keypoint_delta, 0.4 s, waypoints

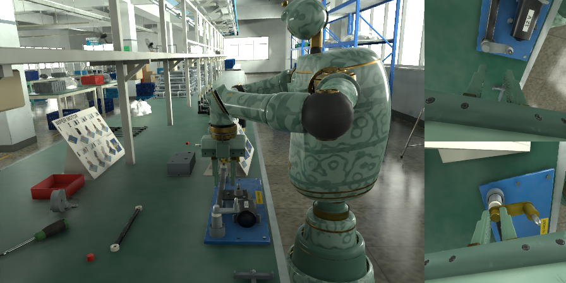R 29 387 1265, -1 100 -4, 100 0 -7, 17. L 20 320 833, 0 100 2, 100 0 -9, 33. Base. Camera 500, -1 25 97, 100 4 0

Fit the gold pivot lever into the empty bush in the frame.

R500517500517501499484500502 L500500500 B500500500
